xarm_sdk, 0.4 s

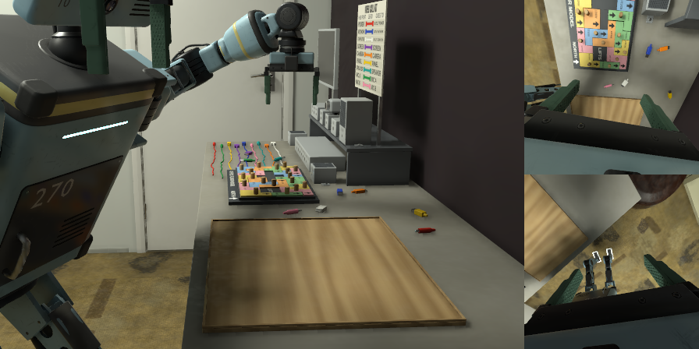R 411 -233 414, 0 0 -100, 0 -100 0, 110. L 307 614 276, 0 0 -100, 96 29 0, 110. Base. Camera 789 -777 444, -36 90 -24, 93 38 0
right.set_servo_cartesian([410.8, -232.5, 413.9, 180.0, -0.1, 0.0])
right.set_gripper_position(850)
left.set_servo_cartesian([307.2, 614.4, 275.9, -180.0, -0.1, 106.8])
left.set_gripper_position(846)
base.move(0.0, 0.0, 0.0)

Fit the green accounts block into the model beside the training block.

right.set_servo_cartesian([410.8, -232.4, 414.0, 180.0, -0.1, 0.0])
left.set_servo_cartesian([309.0, 609.8, 280.9, -180.0, 0.0, 106.0])
base.move(0.0, 0.1, 0.0)
